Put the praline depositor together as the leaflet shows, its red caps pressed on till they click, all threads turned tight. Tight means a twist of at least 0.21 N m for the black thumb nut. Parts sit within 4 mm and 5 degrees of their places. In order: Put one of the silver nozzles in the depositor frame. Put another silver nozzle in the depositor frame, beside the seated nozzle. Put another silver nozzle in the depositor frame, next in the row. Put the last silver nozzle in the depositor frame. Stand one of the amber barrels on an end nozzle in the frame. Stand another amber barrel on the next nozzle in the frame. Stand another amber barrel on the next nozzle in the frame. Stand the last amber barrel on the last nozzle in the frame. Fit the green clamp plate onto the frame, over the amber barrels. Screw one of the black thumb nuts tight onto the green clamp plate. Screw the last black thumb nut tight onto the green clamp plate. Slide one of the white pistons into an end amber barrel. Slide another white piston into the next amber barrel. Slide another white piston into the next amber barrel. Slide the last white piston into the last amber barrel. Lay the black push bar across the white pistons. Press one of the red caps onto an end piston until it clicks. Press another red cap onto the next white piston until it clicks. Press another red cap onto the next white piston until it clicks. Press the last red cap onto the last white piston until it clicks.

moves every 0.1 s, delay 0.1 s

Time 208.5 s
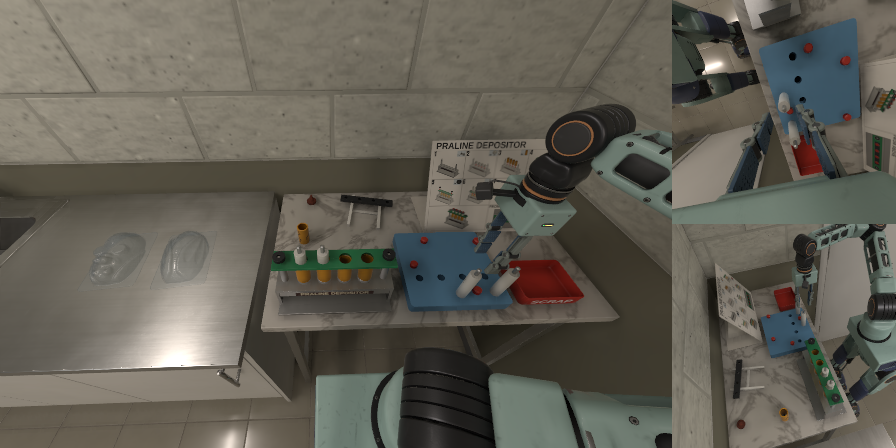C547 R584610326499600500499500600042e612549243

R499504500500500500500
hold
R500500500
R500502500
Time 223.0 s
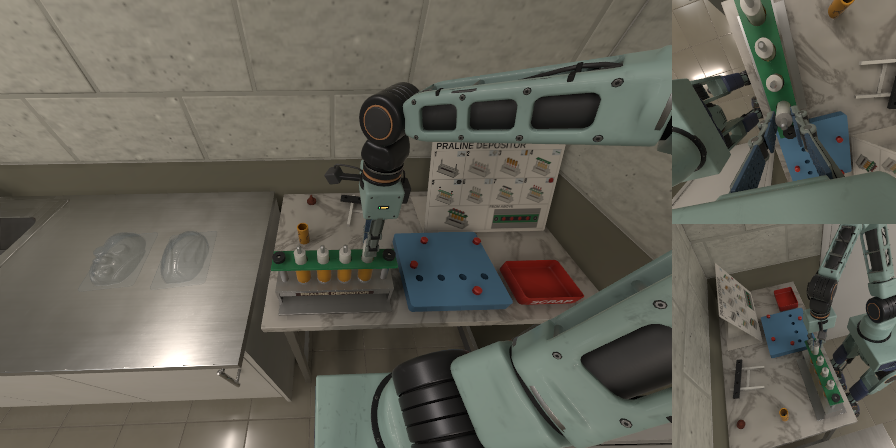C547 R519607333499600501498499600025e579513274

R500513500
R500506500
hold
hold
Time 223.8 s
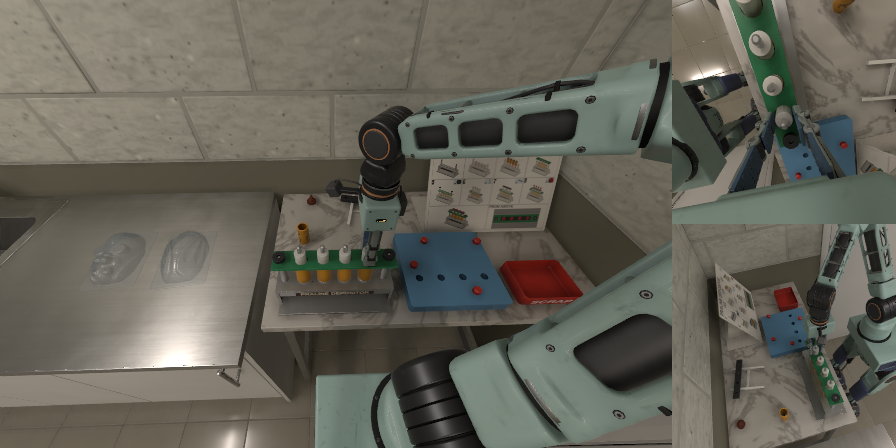C547 R519612333499600501499499600040e579513275

R500493500
R500481500e501499493
R501469504e500499493
R502460511e499499497
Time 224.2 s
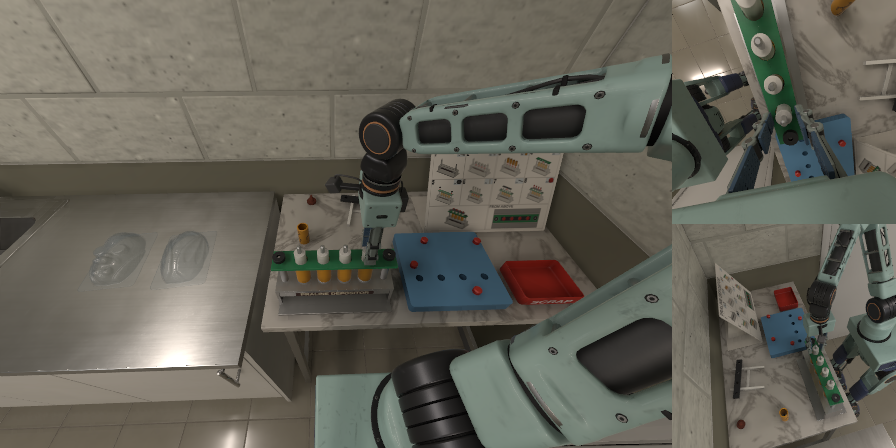C547 R519606333499600501499499600039e579513272

R502466523499501500504
R504481538499503500500
R505498549500503500500
R505509550501503500500
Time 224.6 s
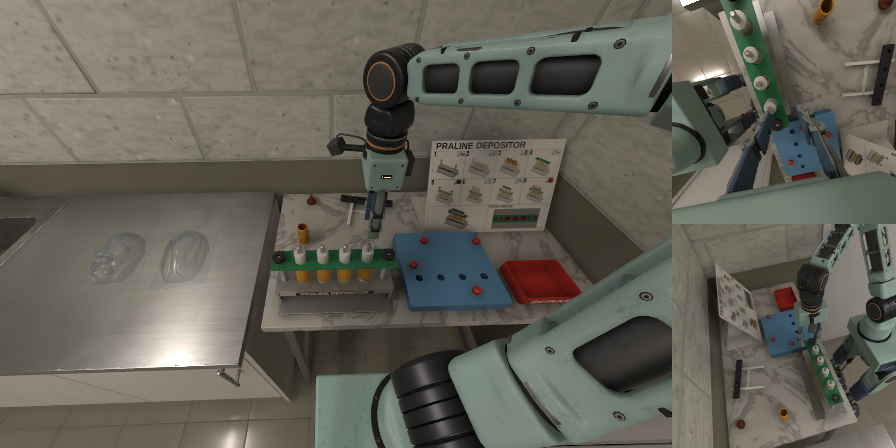C547 R520595345499600500501500600043e575512280

R506515550501503499500
R505518550501503499500e496516543
R505519549501503500500
R506519549501503500500
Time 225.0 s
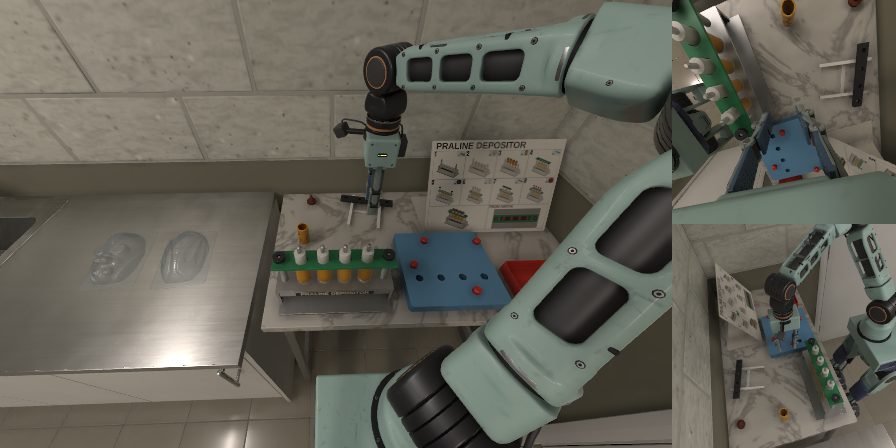C547 R523601367500600500506501600043e572519298

R506519549501503500500
R505520549502503500500
R505520549502503500500e493528536
R505521549501503500500e491531536
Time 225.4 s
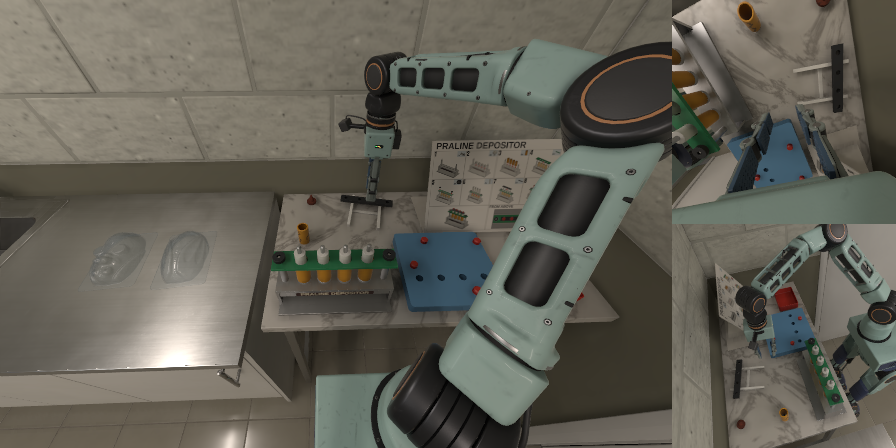C547 R525609388499600500510500599043e569530315

R505523548501503499500e488532535
R505523547502503499500e485532532
R505525545502503500500
R505527543501503500500
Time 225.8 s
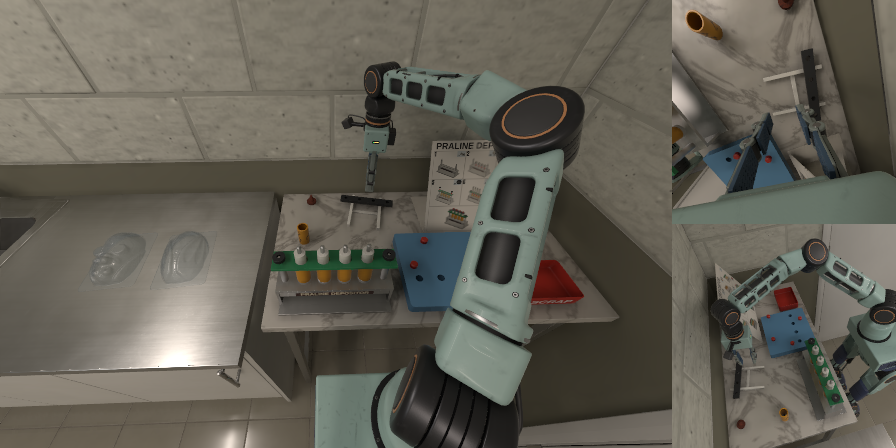C547 R528618409499600500515500599043e562545330

R504528536501502499500
R502528527
R502525516502501500500
R501520506
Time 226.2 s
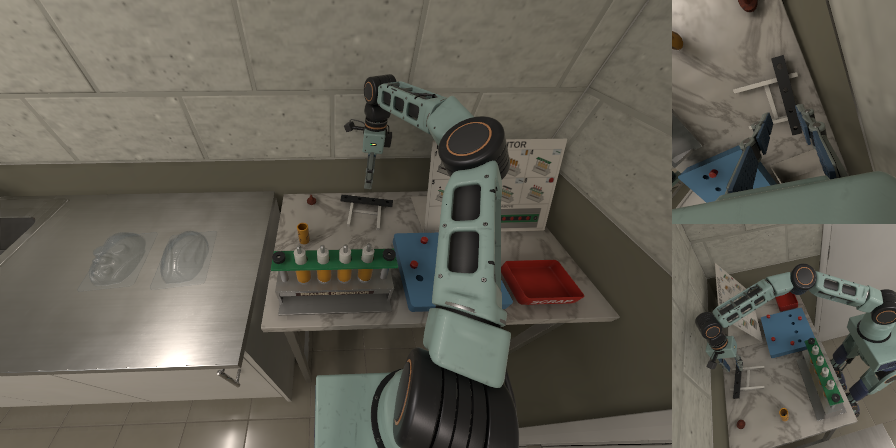C547 R529630422500600500517500598043e555557339

R501513501
hold
hold
hold
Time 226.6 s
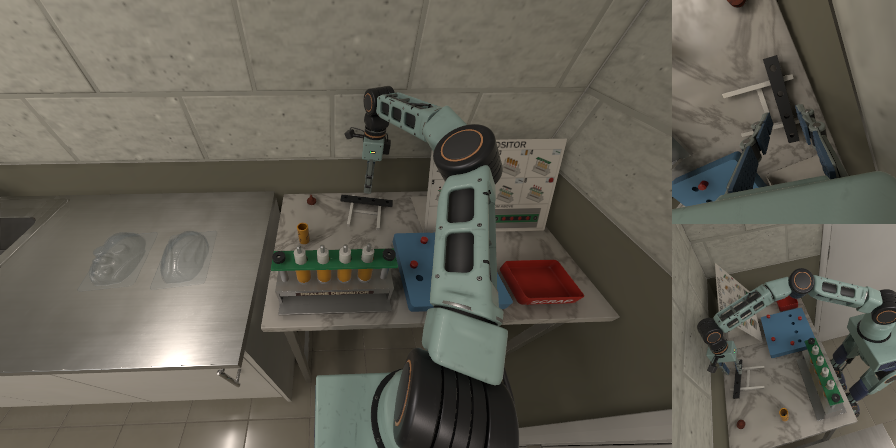C547 R530635423500600501518499598043e556558339

R500510500499500499500
R500521500
R499526500
R500525500e505513503
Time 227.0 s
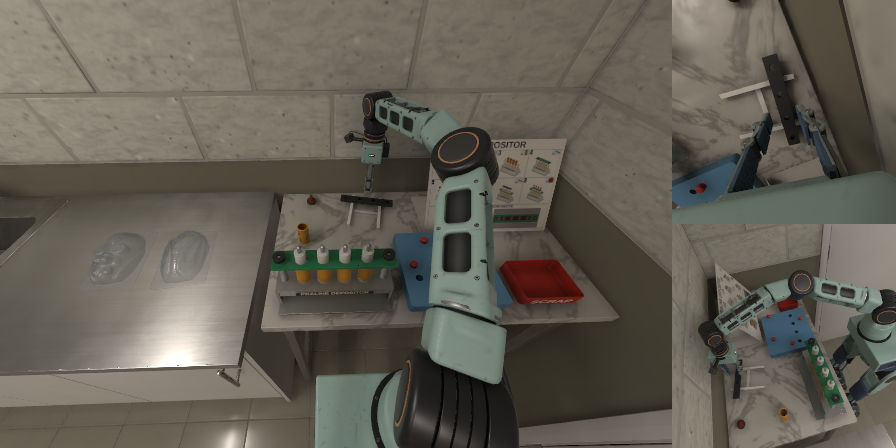C547 R530641423500600500518500598043e556561340

R500523500
R500520500
R500514500
R500510500
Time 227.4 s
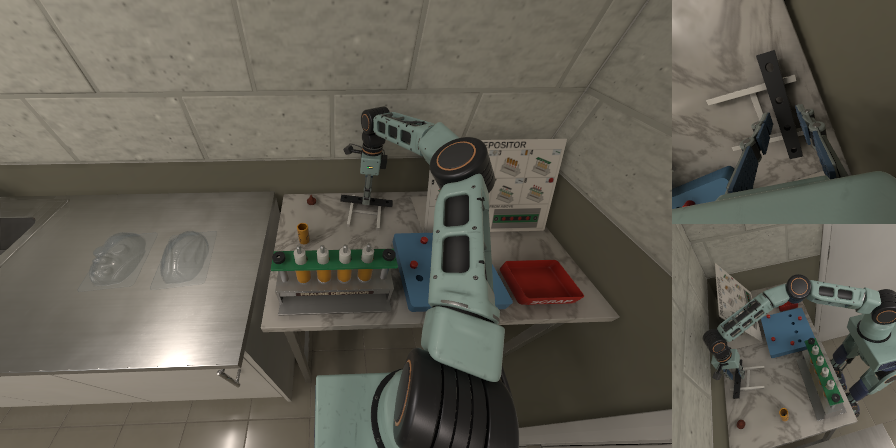C547 R530650423500600500518500598043e557565341

hold
R500501499
R500500500500500500478
R500500500
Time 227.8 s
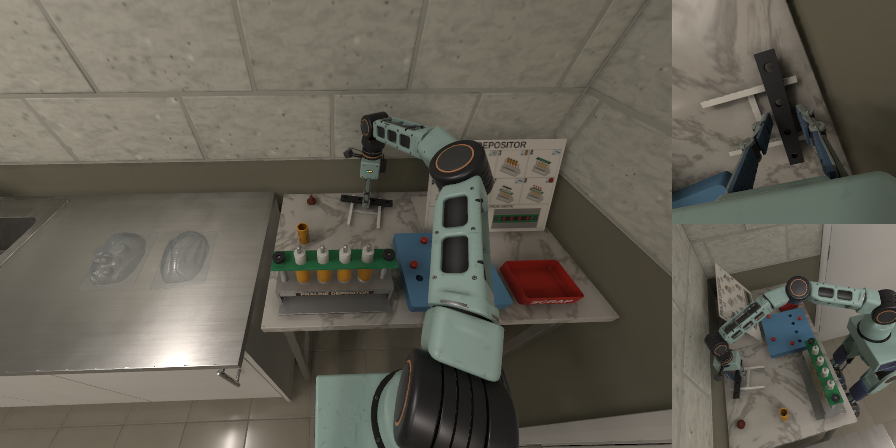C547 R530652423500600500518500598043e557566341

hold
hold
hold
hold
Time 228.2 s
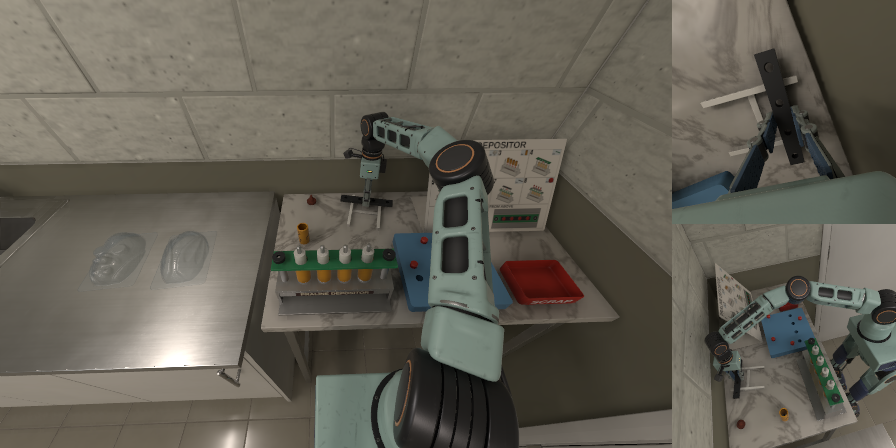C547 R530652423500600500518500598027e557566341

R500497500
R500487500500500500490
R500473500
R500460500
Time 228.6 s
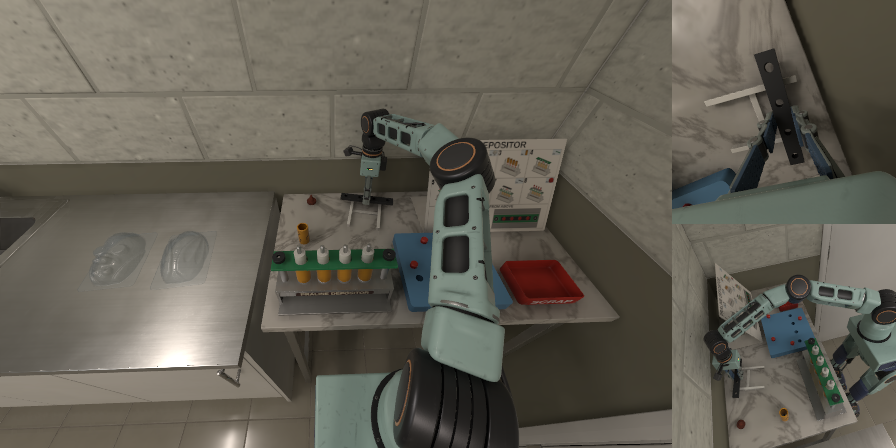C547 R530646423500600500518500598027e556563340

R499452499
R493452492500499500500e499477491
R486458483500498500500e503474488
R479467473500498500500e506470484
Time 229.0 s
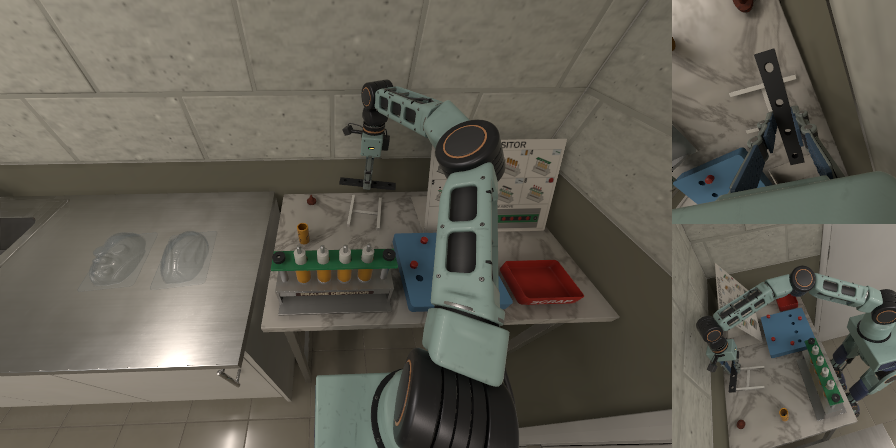C547 R527626419500600501516499599027e556552337

R474473465499498500500e508469481
R474478461499497500500e508471480
R474480459499497500500e506472479
R476481457499497501500
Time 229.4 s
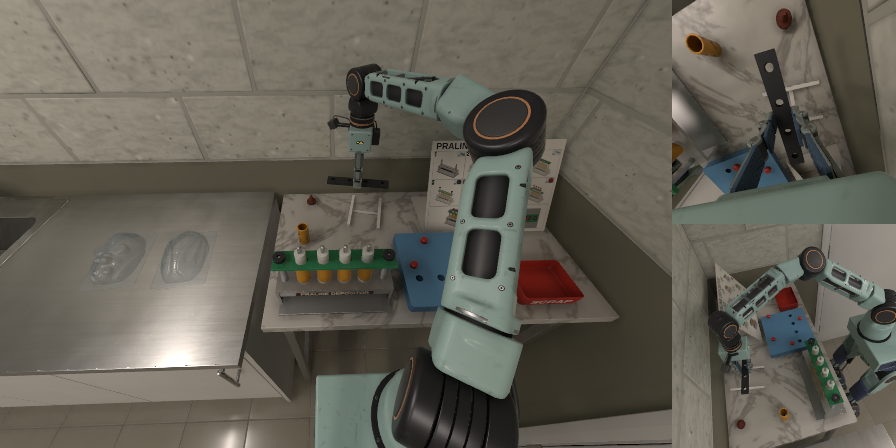C547 R515616403501600501513499599027e559538327

R478481457499497501500
R480482455499497500500
R481483455499497500500
R483483454499497501500e504478475
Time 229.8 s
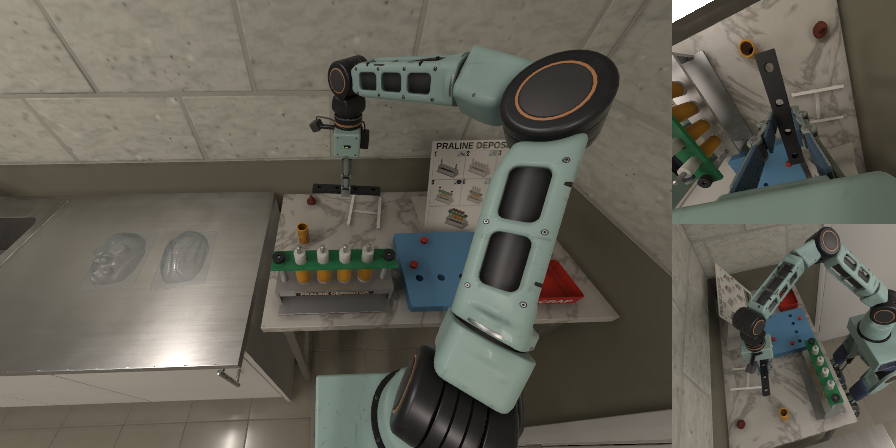C547 R506608383501600501508499600027e561526315

R486483453499497501500e505480473
R489483451499497500500e503479469
R490484451498497500500e502479468
R492484450498497500500e503480466
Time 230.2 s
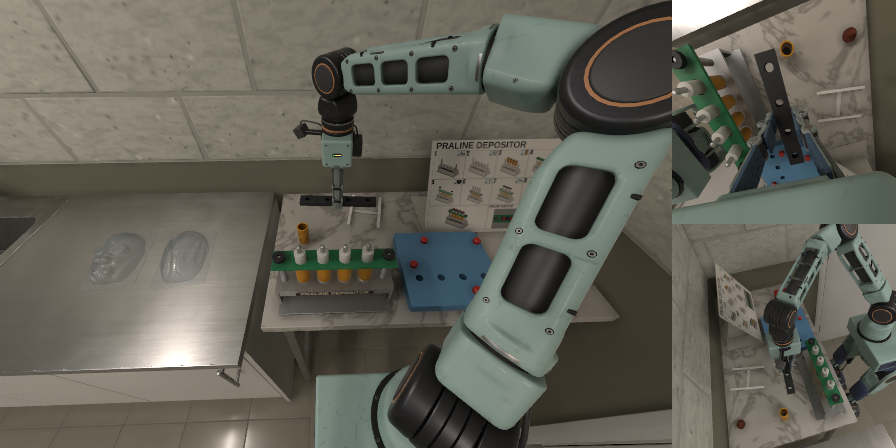C547 R500601362500600501503499600027e562516301

R495485451499497501500
R497487451499497501500
R499490453499498500500
R500496460499498500500
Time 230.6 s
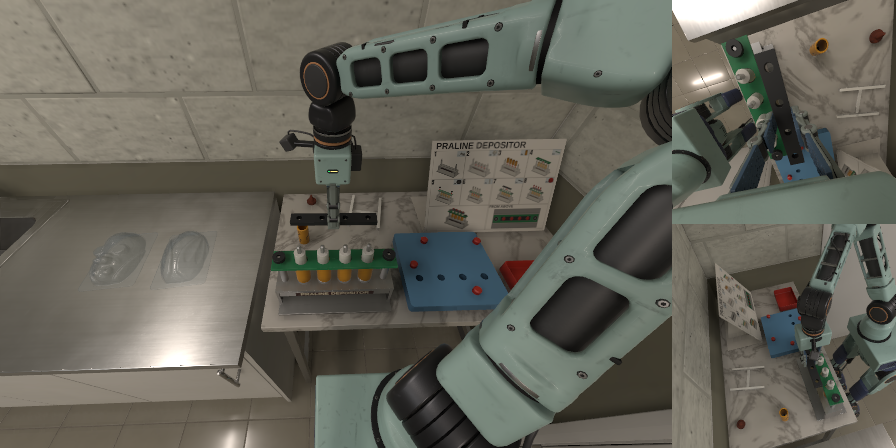C547 R499595341500600501500499600027e565509285

R501502468
R501508482
R500511494499499500500
R499508500499499500500
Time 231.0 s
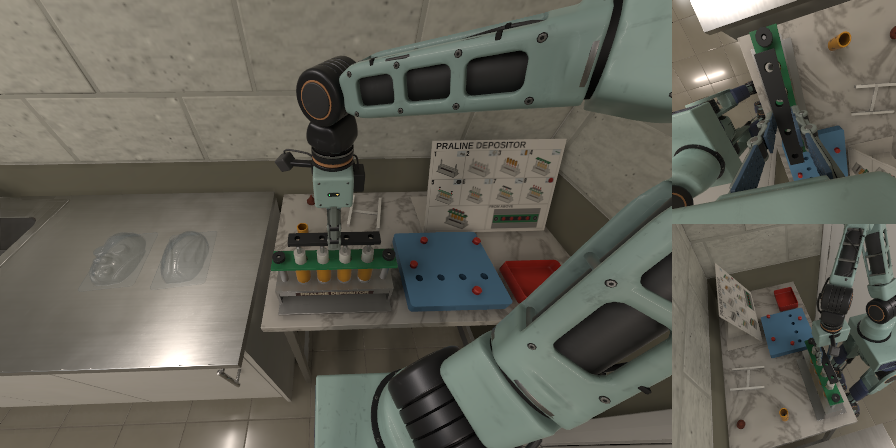C547 R499598332500600500498500600027e568509281

hold
hold
hold
hold
R500502501
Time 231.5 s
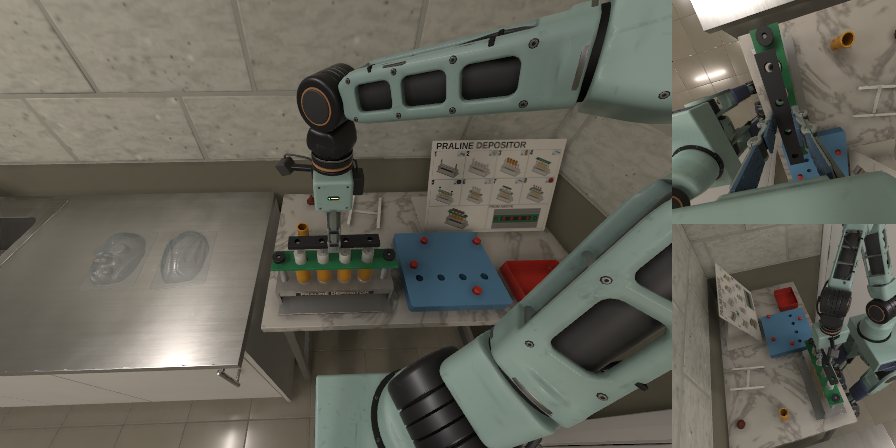C547 R499599332500600500497500600027e568509281

R500504500
R500505500
R500505500
R500505500
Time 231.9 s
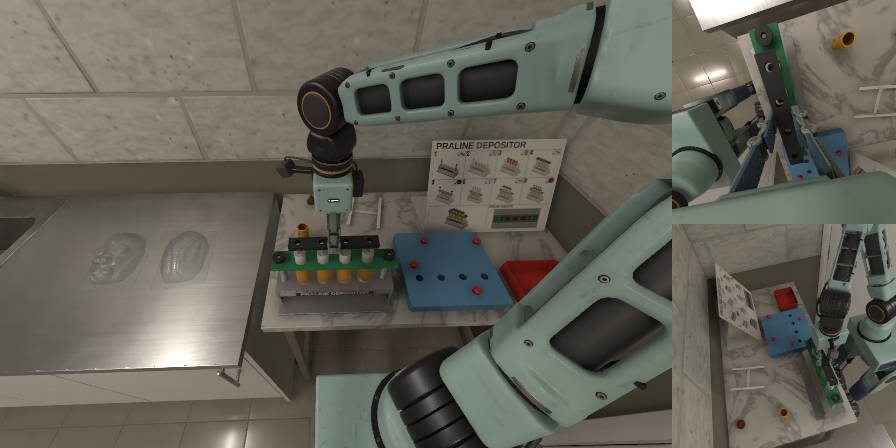C547 R499601332500600500497500600027e567509282

R500505500
R500505500
R500505500
R500504500
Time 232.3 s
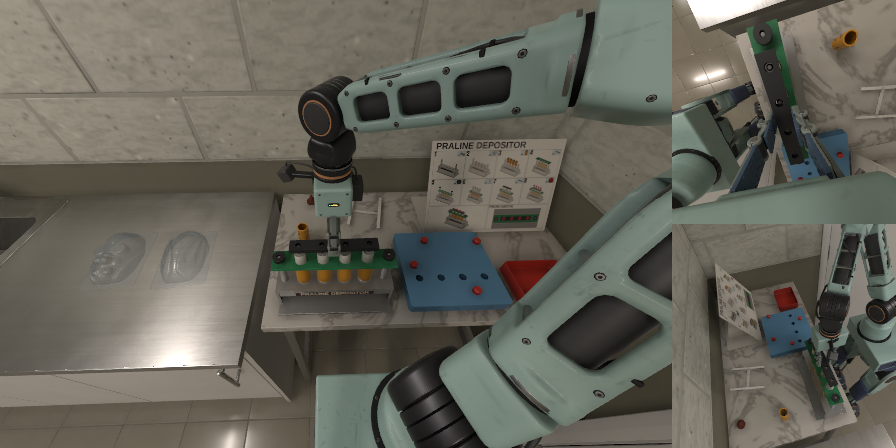C547 R499603332500600500497500600027e567509282

R500504500
R500505500
R500505500
R500505500
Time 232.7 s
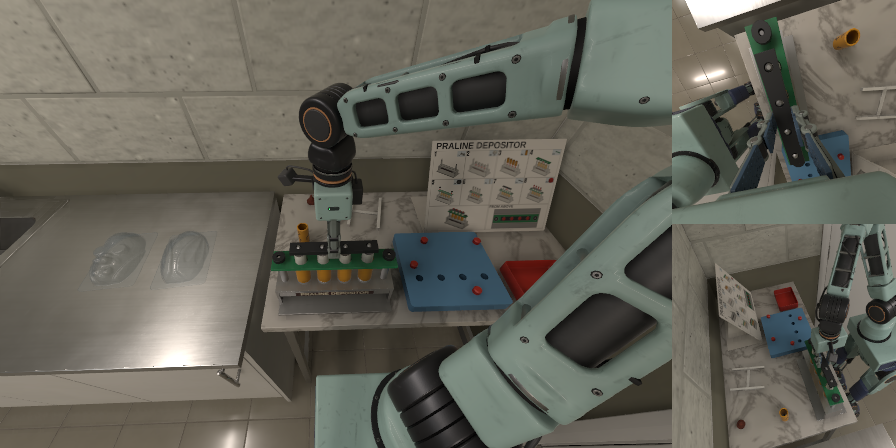C547 R499605332500600500497500600027e566509283

R500505500
hold
R500500500
hold
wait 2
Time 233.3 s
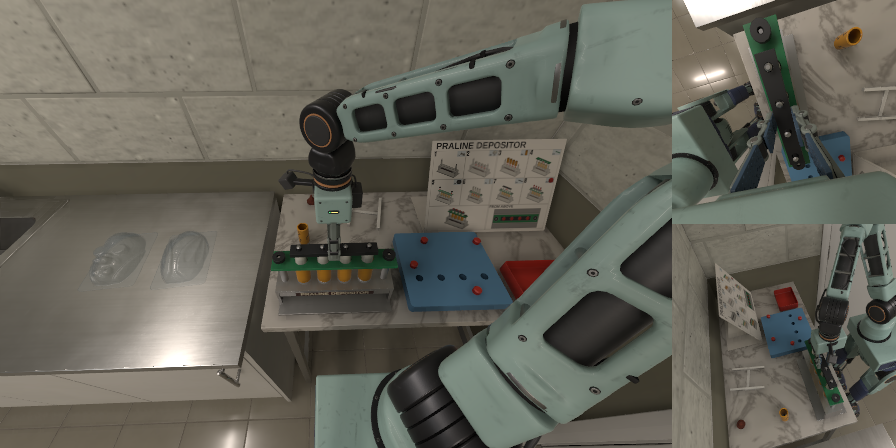C547 R499607332500600500497500600027e566509283

hold
hold
R500500500500500500513
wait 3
R500499500
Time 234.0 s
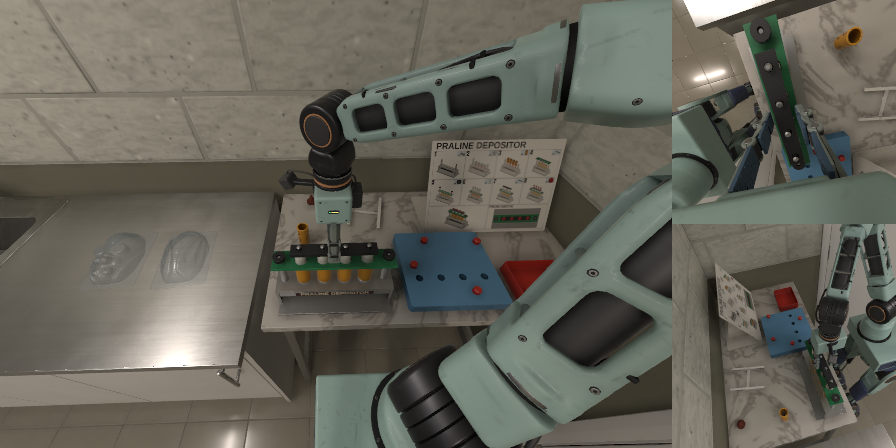C547 R499607332500600500497500600040e566509283

R501490500
R504478501500501501496
R517474505
R533477510500500500500
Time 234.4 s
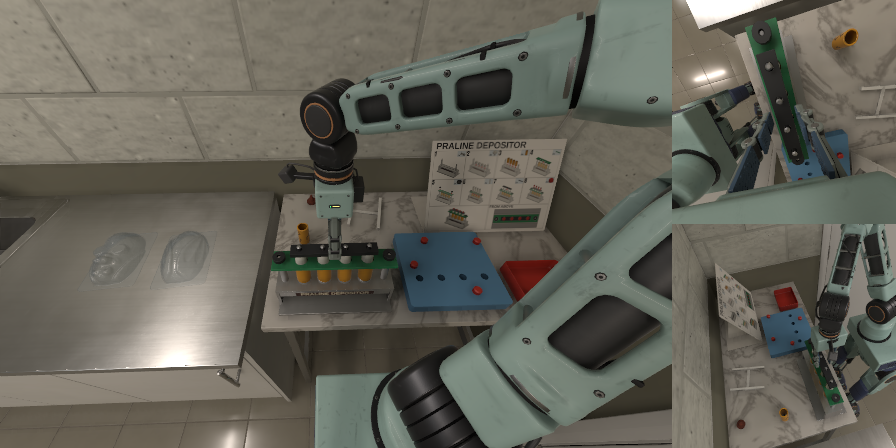C547 R500600333499600500498500600036e571510281

R544485513
R548494514
R549503514
R550507514
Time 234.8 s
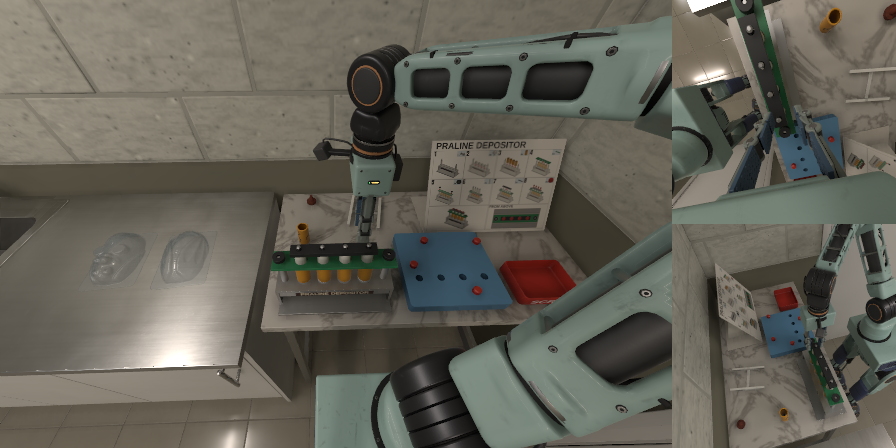C547 R519595338499600500498500600036e584517276

R549511514
R546516514
R543523513
R539529511
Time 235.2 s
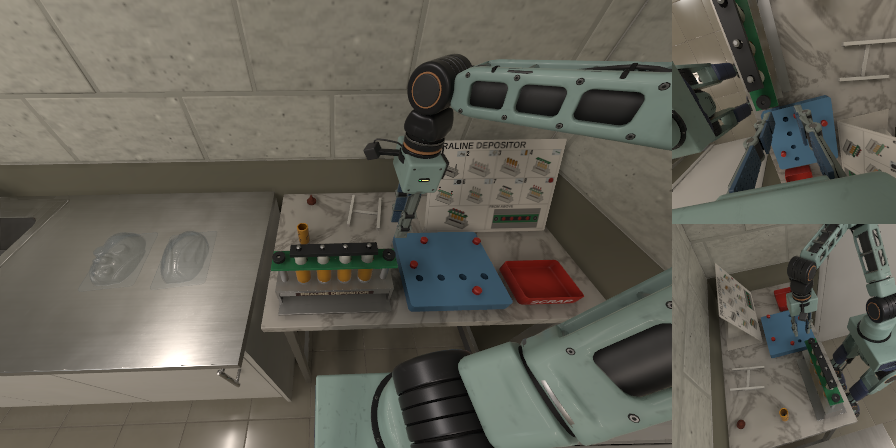C547 R540601344499600500498500600036e593524273

R533537509
R526542508
R519546506
R513546504
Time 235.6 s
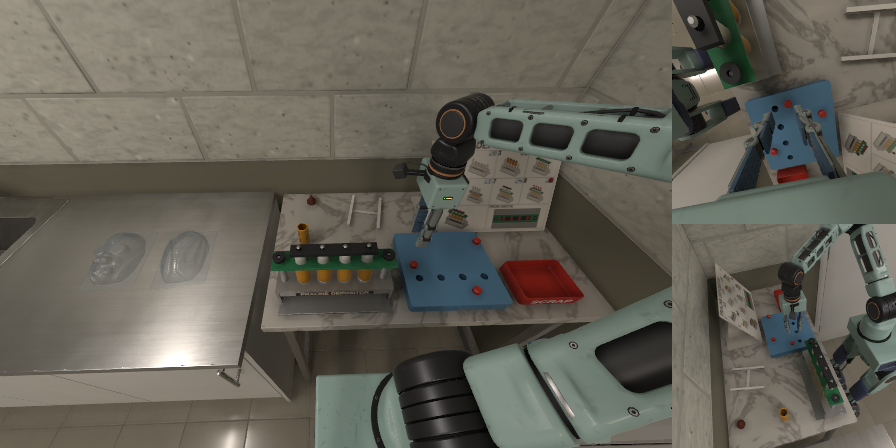C547 R554618348499600500498500600036e599530275

R507542502
R503534501e507513510
R501526500
R500518500
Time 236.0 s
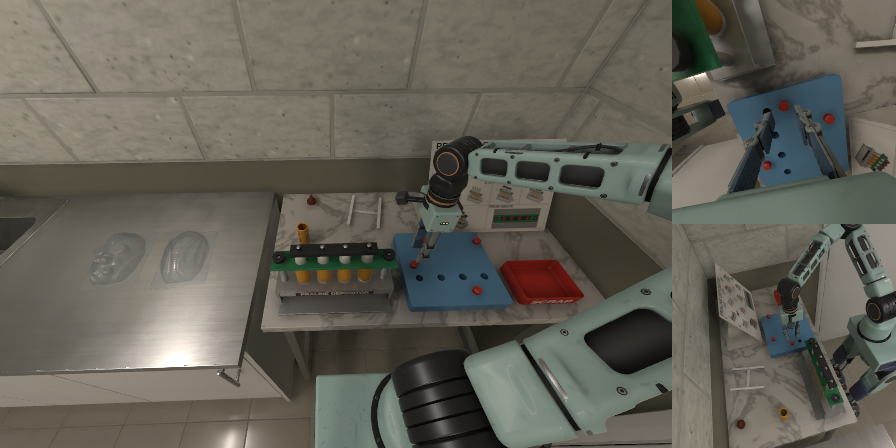C547 R557635349500600500498500600036e602536280

R499509500
R500503500
hold
hold
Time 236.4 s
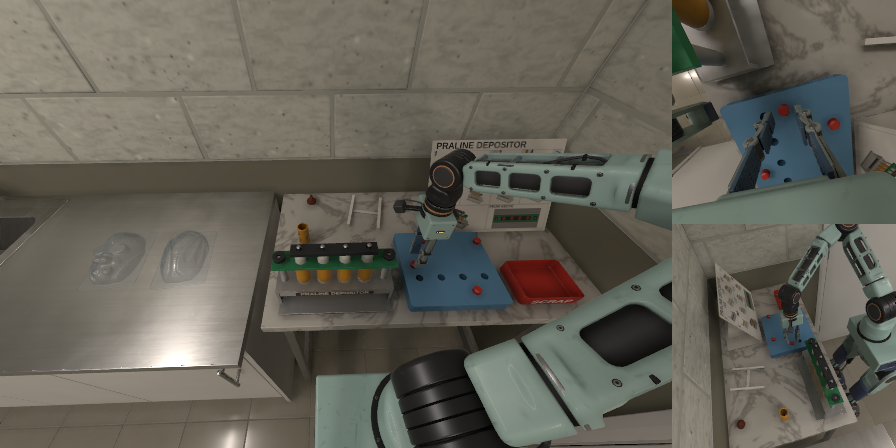C547 R557639349500600500498500600036e602536281

R500509500
R500518500
R500518500
R499513500
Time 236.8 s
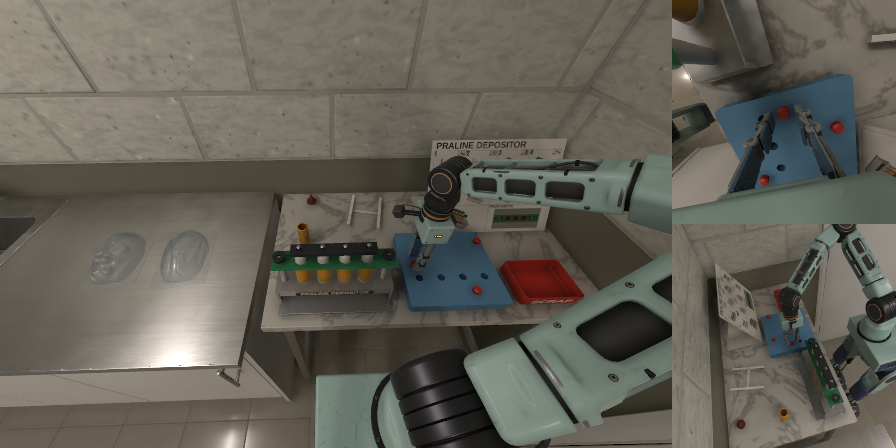C547 R557645349500600500498500600036e603538283

R500506499
hold
R500500500
R500500500500500500478
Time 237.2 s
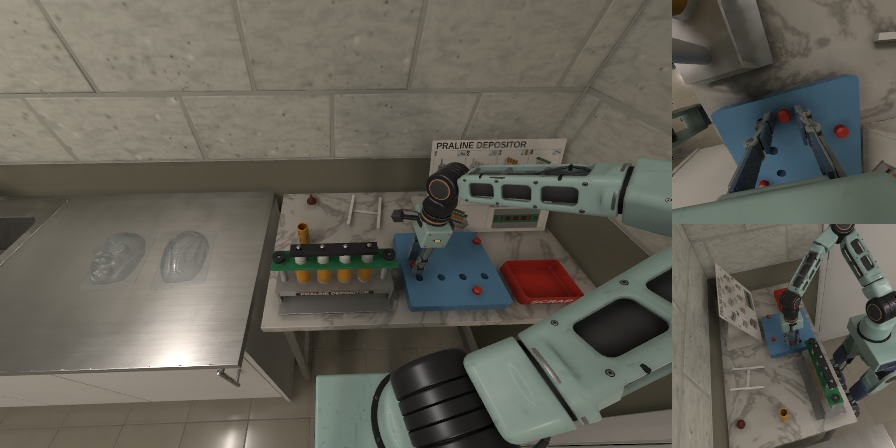C547 R557646349500600500498500600036e603539284

hold
hold
hold
hold
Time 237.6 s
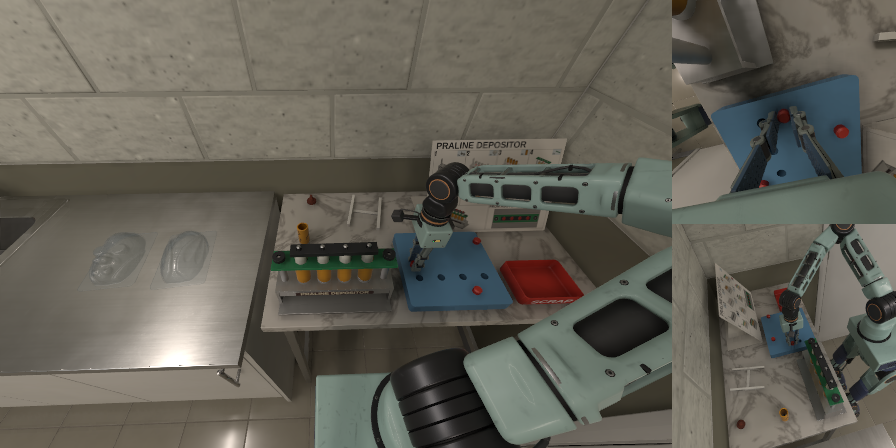C547 R557646349500600500498500600021e603539283

hold
R500498501
R499487501500500500490e500497496
R496474501e497492492
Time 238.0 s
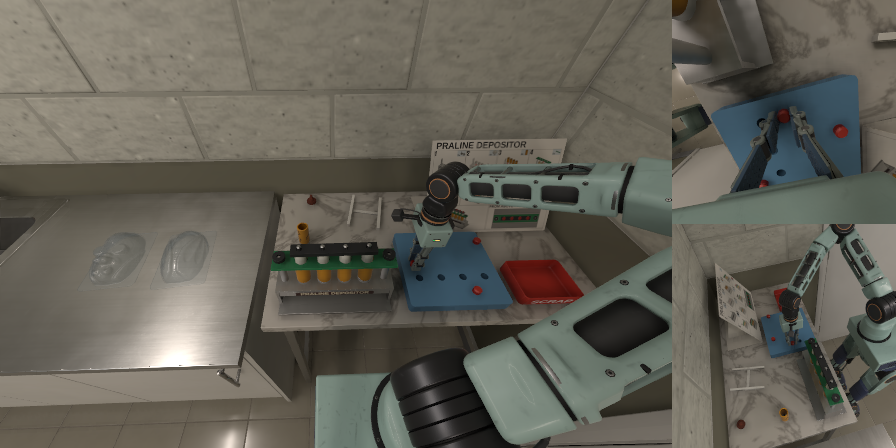C547 R557644349500600500498500600020e603538283

R487465502e491486495
R477460504e487483501
R468461506
R463465506
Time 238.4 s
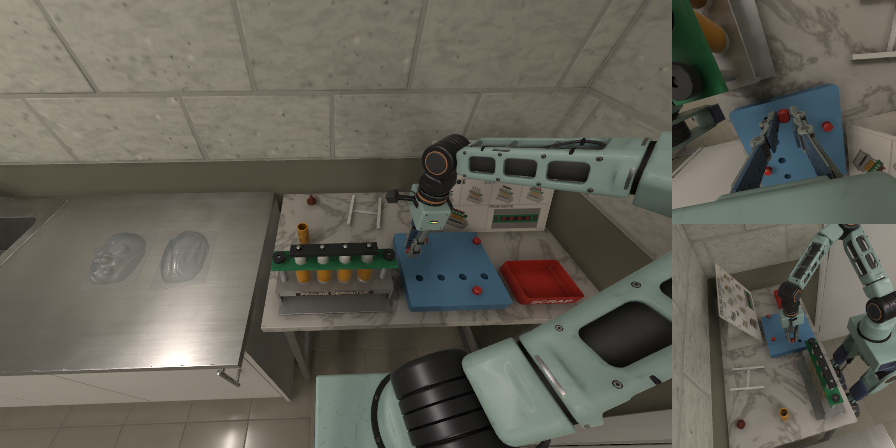C547 R548628350500600501498499600020e597531283

R459468504
R456469502
R456472500e479488514
R454473497e479489514
